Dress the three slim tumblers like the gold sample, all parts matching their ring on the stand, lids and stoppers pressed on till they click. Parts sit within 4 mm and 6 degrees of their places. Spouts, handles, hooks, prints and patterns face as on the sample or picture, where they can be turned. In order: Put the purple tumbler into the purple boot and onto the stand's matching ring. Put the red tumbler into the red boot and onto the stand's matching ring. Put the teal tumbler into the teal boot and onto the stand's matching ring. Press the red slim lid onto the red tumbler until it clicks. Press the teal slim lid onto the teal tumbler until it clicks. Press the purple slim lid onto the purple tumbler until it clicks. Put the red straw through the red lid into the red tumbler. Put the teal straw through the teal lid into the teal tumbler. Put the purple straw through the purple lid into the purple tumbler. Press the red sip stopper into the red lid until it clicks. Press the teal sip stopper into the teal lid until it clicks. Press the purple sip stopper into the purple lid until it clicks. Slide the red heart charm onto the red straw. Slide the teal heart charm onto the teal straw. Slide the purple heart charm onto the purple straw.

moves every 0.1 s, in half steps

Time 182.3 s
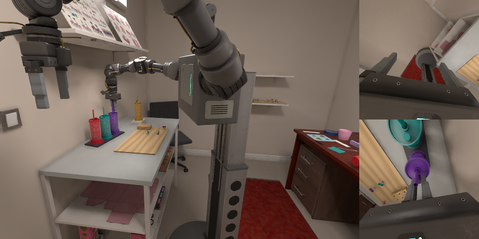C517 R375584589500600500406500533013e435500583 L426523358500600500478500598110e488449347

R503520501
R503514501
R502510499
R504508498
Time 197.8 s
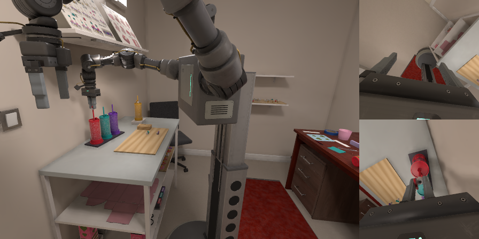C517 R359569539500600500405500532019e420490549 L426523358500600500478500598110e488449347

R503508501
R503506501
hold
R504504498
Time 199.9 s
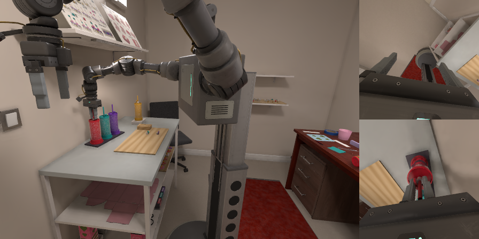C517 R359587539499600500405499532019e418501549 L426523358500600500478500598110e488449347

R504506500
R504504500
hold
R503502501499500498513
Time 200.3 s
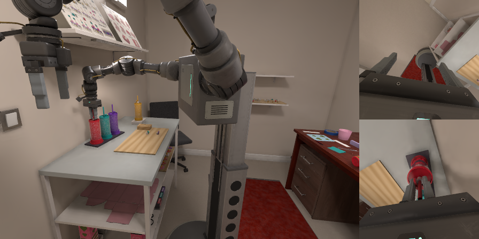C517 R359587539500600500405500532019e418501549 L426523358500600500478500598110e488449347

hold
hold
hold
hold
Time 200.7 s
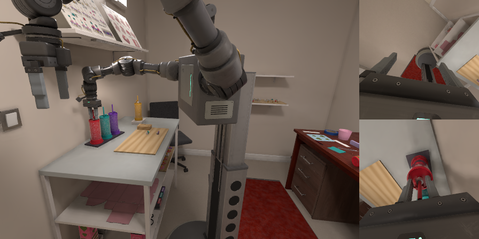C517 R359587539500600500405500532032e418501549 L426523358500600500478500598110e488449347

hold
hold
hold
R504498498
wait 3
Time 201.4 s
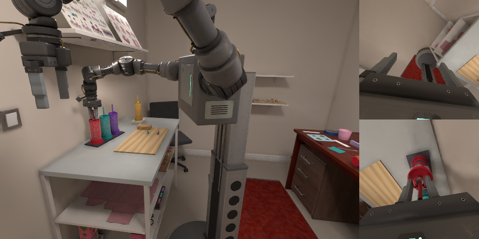C517 R359587539500600500405500532032e418501549 L426523358500600500478500598110e488449347

R504474498
R504446498
R504414500
R510400504
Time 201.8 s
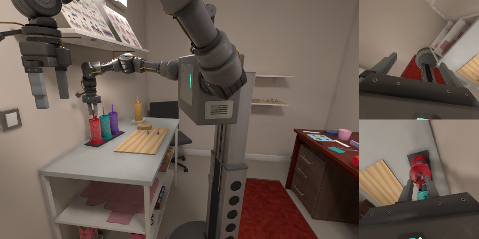C517 R359578539500600500405500532032e419496549 L425523358500600500478500598110e488449347

R524418512500496500500e518440523
R541454520500492500504e528450551
R562484535500488500500
R577496544500484500500
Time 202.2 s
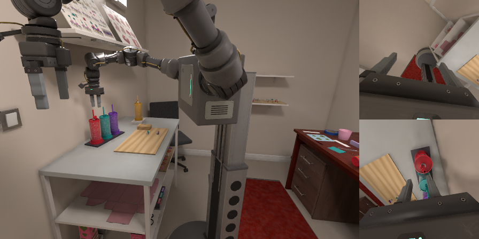C517 R366567542500600500404500528036e424486559 L426523358500600500478500598110e488449347

R594508555500480500500
R606518558499476498500
R610530558499472498500
R610540557500470500500e571520599
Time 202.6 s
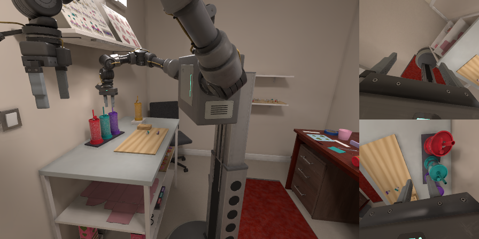C517 R385570553500600500401500513036e437486582 L426523358500600500478500598110e488449347

R604552554500470500500
R603560555499470498500
R600568554499468498500
R598570555499468498500
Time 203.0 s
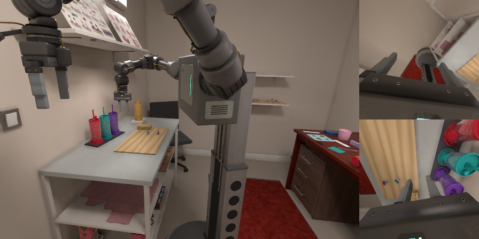C517 R404581564500600500400500492036e451494599 L426523358500600500478500598110e488449347

R597572553500468500500
R597574551500468500500
R593576548500468500500
R589580548499470498500
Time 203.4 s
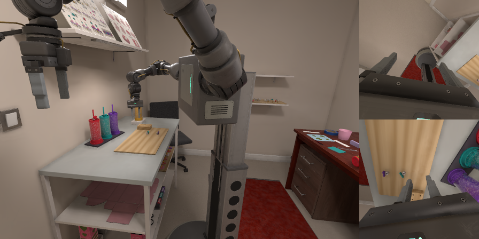C517 R422596574500600500405500470036e466504610 L426523358500600500478500598110e488449347

R580584543500474500500e567550531 Le496502502
R567584537500478500500e551540520
R551574529500484500500e532526510
R536562520500488500500e515514505
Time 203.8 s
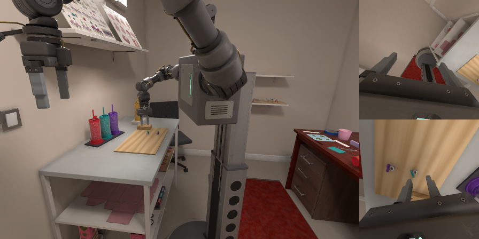C517 R436612581500600500410500455036e477512615 L426523358500600500478500598110e488449347

R522546511e502508499
R511532506e498508494
R503516501
R502506499
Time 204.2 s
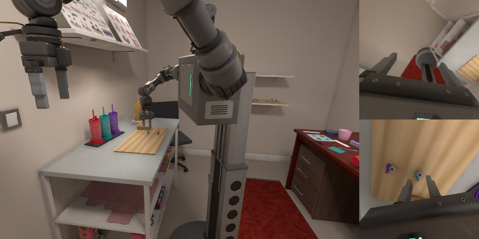C517 R439619583500600500412501453036e477514615 L426523358500600500478500598110e488449347

hold
hold
hold
R503522501500496500500
R503542501500492500500
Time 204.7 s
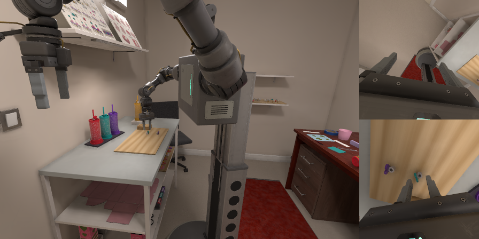C517 R439622583500600500412500452036e476514615 L426523358500600500478500598110e488449347

R502550499500490500500
R502538499
R502522499
hold
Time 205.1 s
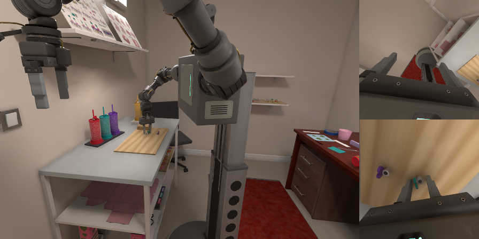C517 R439628583500600500414500449036e472516613 L425523358500600500478500598110e488449347

hold
R503498501500498500464
hold
hold
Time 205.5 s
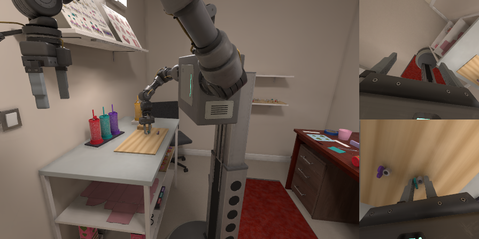C517 R439628583501600500415501448020e472516613 L426523358500600500478500598110e488449347

hold
R502500499
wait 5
R500502500
hold
hold
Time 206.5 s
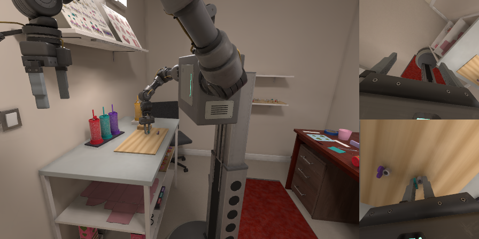C517 R439628583501600500415501448019e472516613 L426523358500600500478500598110e488449347

hold
R500474500501502502500
R498444496499504503500
R493408488500508500500
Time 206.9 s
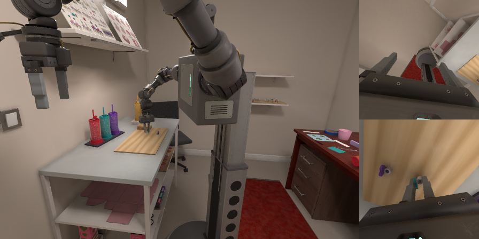C517 R438624583500600500414500449019e475515614 L425523358500600500478500598110e488449347

R486392477500510500500
R473398461500514500500
R463414446499518498500
R450432430501522497500
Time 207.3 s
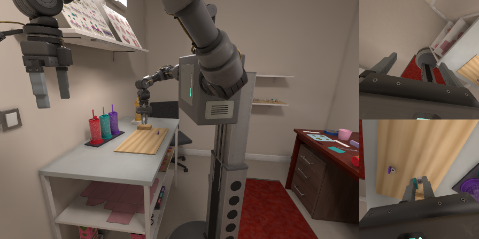C517 R434604576499600500410499457019e475512614 L426523358500600500478500598110e488449347

R437438420501526497500
R426442416500528500500e397468445 Le494502502
R420442416500528500500e397448434
R412442428500530500500e407434430
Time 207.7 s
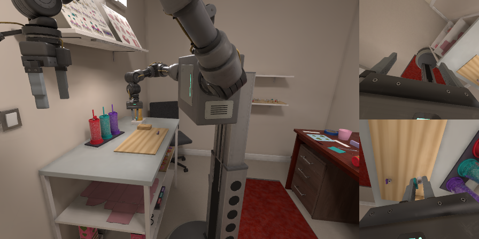C517 R420593560500600500403500474019e456505604 L425523358500600500478500598110e488449347

R405440442500530500500e418432428
R394438463500532500500e433440432
R388434481501532502500e441440431
R387434503501532502500e448448431
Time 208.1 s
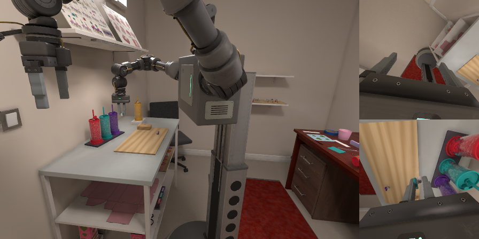C517 R399580552501600500400501495019e442493591 L426523358500600500478500598110e488449347

R384436517501532502500e451458429
R388442527500530500500
R396450530501528502500
R412462527501524502500
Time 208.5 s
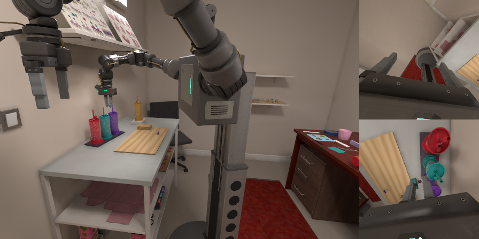C517 R377568556501600500401501516019e433486576 L426523358500600500478500598110e488449347

R434476523501518502500
R457488517501510502500
R475496512501506502500
R490500506
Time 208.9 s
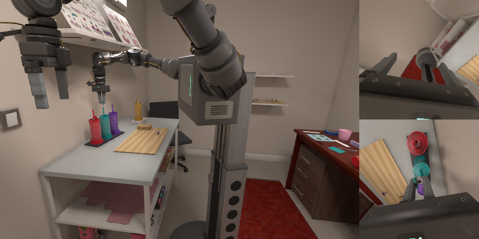C517 R366565559500600500403500525019e427486567 L425523358500600500478500598110e488449347

hold
hold
hold
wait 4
R505504507
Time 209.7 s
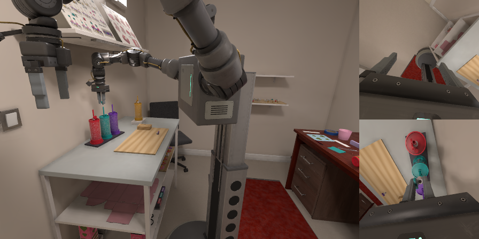C517 R366565559500600500403500525019e427487566 L426523358500600500478500598110e488449347

R506508510
R507512512
R506514510
R505514507
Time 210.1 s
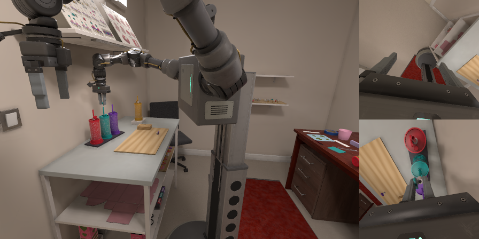C517 R366567561500600500403500525019e428488568 L426523358500600500478500598110e488449347

R503512503
R503510501
R504510500
R504508498
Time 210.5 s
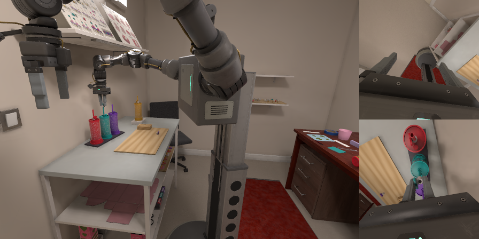C517 R367570562500600500403500525019e428489568 L426523358500600500478500598110e488449347

R502508499
hold
hold
hold
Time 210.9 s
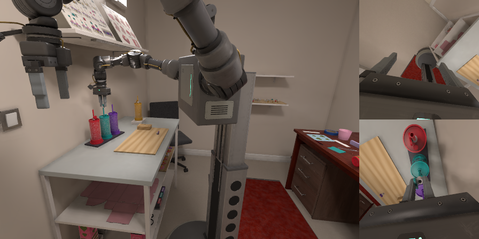C517 R367571561500600500403500525019e427490568 L426523358500600500478500598110e488449347

R503518501
R503538501
R504558500
R503566501
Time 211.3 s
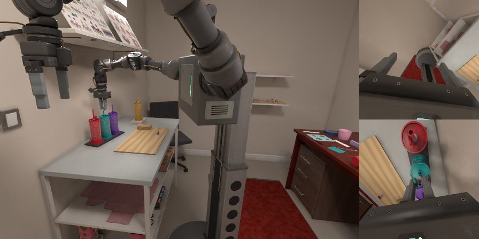C517 R367578561499600500403499525019e427493569 L426523358500600500478500598110e488449347

R503564501
R503552501
R503538501
R502526499
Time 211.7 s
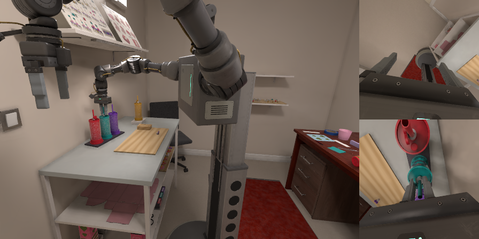C517 R367586562500600500403500525019e426499569 L426523358500600500478500598110e488449347

R502516499
hold
R503510501
hold
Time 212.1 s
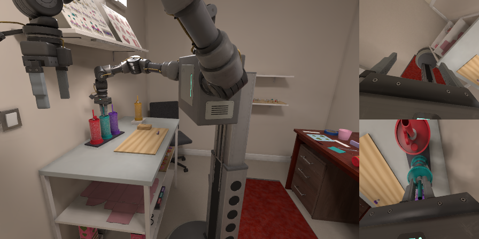C517 R367587561499600500403499525019e426499569 L426523358500600500478500598110e488449347

hold
R503506501
R503504501
hold
R503502501499502498513
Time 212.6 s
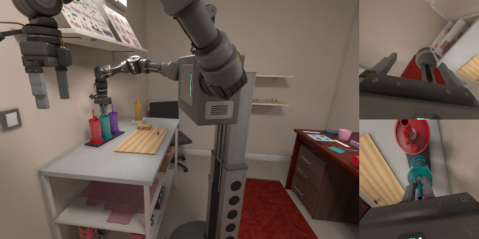C517 R367587561500600500403500525019e426499569 L426523358500600500478500598110e488449347

hold
R502502499502500499500
hold
hold
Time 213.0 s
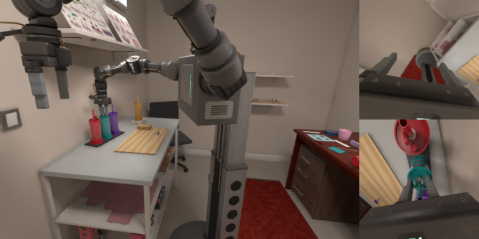C517 R366587561500600501403500526032e426500568 L426523358500600500478500598110e488449347

hold
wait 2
R503474501e501480497
R503446501e506462500
R504412500
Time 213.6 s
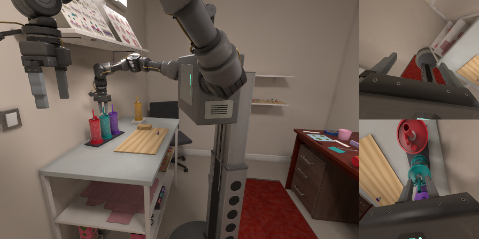C517 R366580562500600500403500526032e426496569 L425523358500600500478500598110e488449347

R512402502
R525422507
R543460515500498500504
R564492525
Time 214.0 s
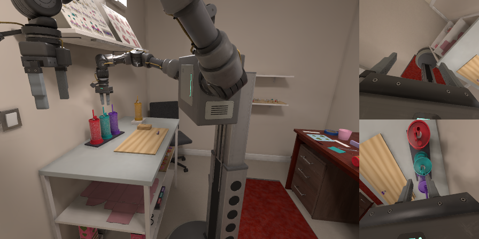C517 R372568563500600501403500525036e430487573 L426523358500600500478500598110e488449347

R581504534497496499500
R598518540497496499500
R611532543500494500500e578520596
R614548542e579530588
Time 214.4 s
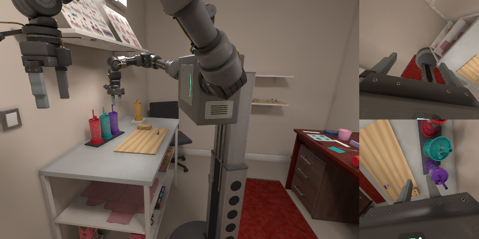C517 R391572571500600500402499522036e444489591 L426523358500600500478500598110e488449347

R610558541500494500500
R602570538499494498500
R600578539499494498500
R599582535499496498500
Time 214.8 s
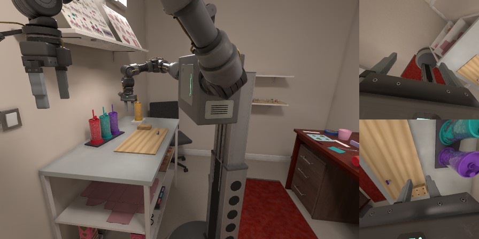C517 R410586579500600500402500518036e459499606 L426523358500600500478500598110e488449347

R602582532500494500500
R602578527500494500500
R606574521500494500500
R611568513
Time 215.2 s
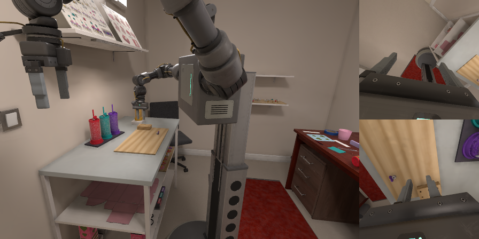C517 R430601584500600500401500515036e475509614 L426523358500600500478500598110e488449347

R615564507500494500500
R610560500500494500500
R602556497500494500500e560510514 Le496504502
R586550493e541500511
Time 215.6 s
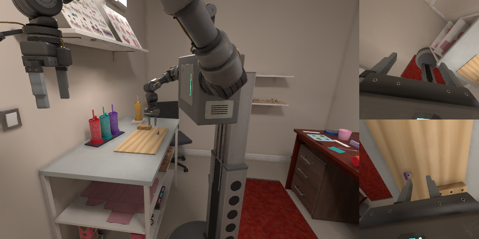C517 R451613584500600501401500511036e490514619 L426523358500600500478500598110e488449347

R567542494500498500500e522494506
R543532493
R525524498
R511514500
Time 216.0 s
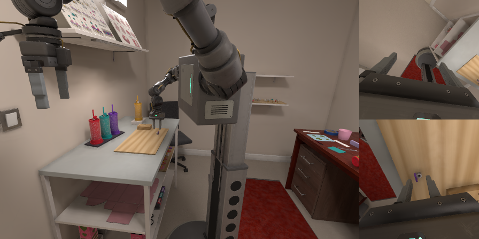C517 R459619583500600501401500511036e493514619 L426523358500600500478500598110e488449346

hold
hold
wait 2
R503522501
R504542505
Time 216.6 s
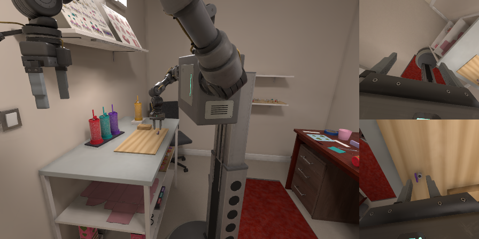C517 R459620583500600500401500511036e492514619 L426523358500600500478500598110e488449346

R504550505
R503538503
R503522501
hold
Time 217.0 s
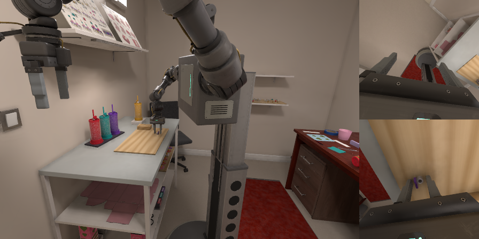C517 R459628584500600500401500511036e487515618 L425523358500600500478500598110e488449346

hold
R502498499500500500464
hold
hold
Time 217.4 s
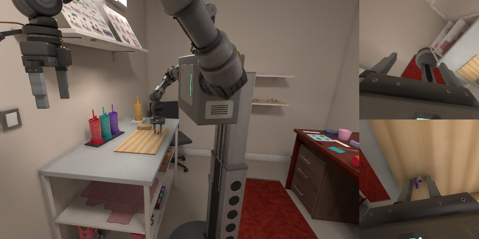C517 R459628583500600500401500511035e487515618 L426523358500600500478500598110e488449346

hold
hold
hold
hold
hold
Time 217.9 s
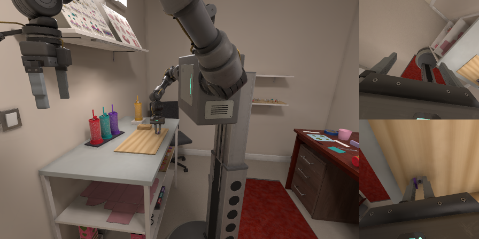C517 R459628583500600500401500511019e487515618 L426523358500600500478500598110e488449346

R499478498
R497450497
R485422489498502501500
R473412481500504500500
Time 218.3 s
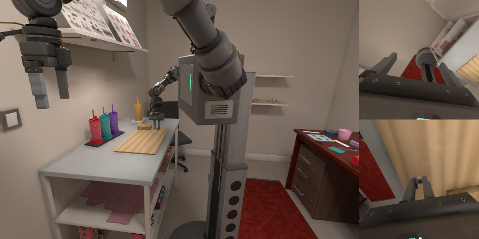C517 R457618582500600500401500511019e492514619 L426523358500600500478500598110e488449346

R455416469500504500500
R438430459502504499500
R421440450500506500500
R412446443499506498500
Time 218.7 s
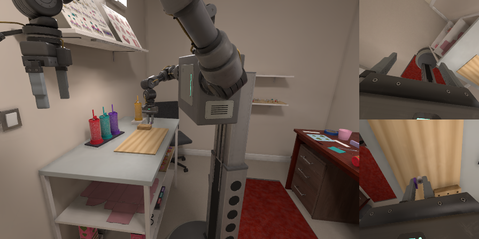C517 R444604574500600500401500515019e484513617 L426523358500600500478500598110e488449346

R408448445500506500500
R403446449500508500500
R398444457500508500500e407472454
R396444469500508500500e413456451 Le496498502
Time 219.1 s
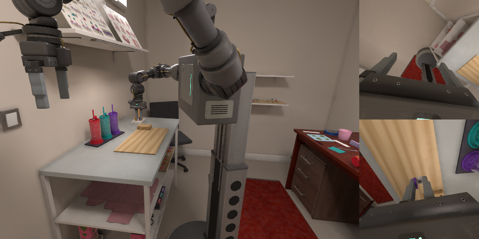C517 R425593564500600500402501519019e465509610 L426523358500600500478500598110e488449346

R393440486500508500500e426438452
R393438503501508502500e440434453
R394434520501508502500e449438454
R396434532501506502500e452442452
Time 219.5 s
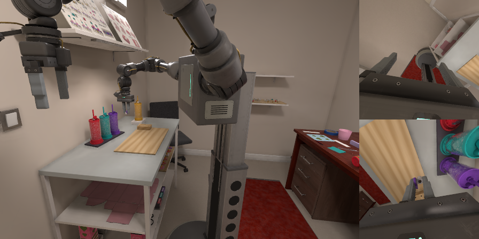C517 R404581565500600500403501525019e452497601 L426523358500600500478500598110e488449347

R400438545501506502500e454452452
R400440552501508502500
R406446556501508502500
R414454553503506501500
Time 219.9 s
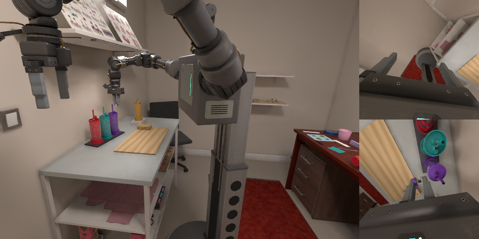C517 R384569575500600499404500529019e444489591 L426523358500600500478500598110e488449346

R428466547503504501500
R447478535502504499500
R466490523
R480498515
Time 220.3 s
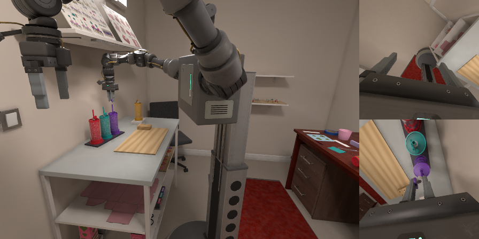C517 R374565581501600500405501532019e435487580 L426523358500600500478500598110e488449346

R492500507501500502500
R502502504
hold
hold
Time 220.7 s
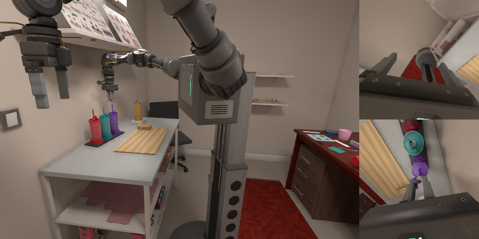C517 R373565582500600500405500531019e434488579 L426523358500600500478500598110e488449346

hold
hold
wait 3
R504502505
R506506508
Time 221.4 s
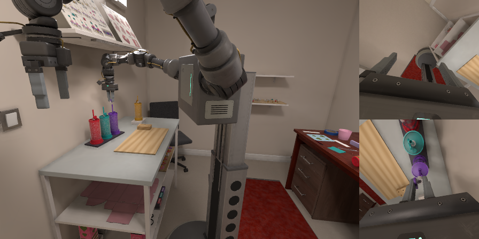C517 R373566583500600500405500531019e434488579 L426523358500600500478500598110e488449346

R507512512
R508514510
R507514506
R504512500
